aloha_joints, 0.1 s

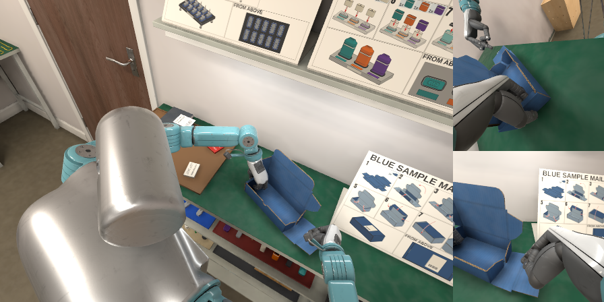R joints 38 64 -44 117 50 -43 69, 504 -221 911, 8 58 -81, 99 -14 0, 0, tips 21 44 81, 17 48 124, 6 43 75. L joints 70 17 -67 69 78 -73 -56, 547 58 848, 13 19 -97, 11 97 20, 5, tips 15 -36 123, 21 -56 124, 4 -56 123. Torso joints 292. Base. Camera 17 -292 1741, 48 46 -75, 72 -69 3
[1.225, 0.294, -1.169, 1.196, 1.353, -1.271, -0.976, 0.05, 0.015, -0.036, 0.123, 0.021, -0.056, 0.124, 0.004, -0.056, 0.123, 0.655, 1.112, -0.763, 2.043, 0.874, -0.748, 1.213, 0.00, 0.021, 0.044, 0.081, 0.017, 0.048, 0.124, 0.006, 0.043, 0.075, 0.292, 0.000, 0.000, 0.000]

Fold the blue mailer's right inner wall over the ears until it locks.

[1.218, 0.290, -1.176, 1.184, 1.348, -1.266, -0.981, 0.00, 0.016, -0.051, 0.118, 0.021, -0.056, 0.124, 0.004, -0.054, 0.122, 0.656, 1.111, -0.764, 2.041, 0.876, -0.750, 1.211, 0.32, 0.016, 0.015, 0.123, 0.016, 0.094, 0.127, 0.004, 0.070, 0.118, 0.292, 0.000, 0.000, 0.000]
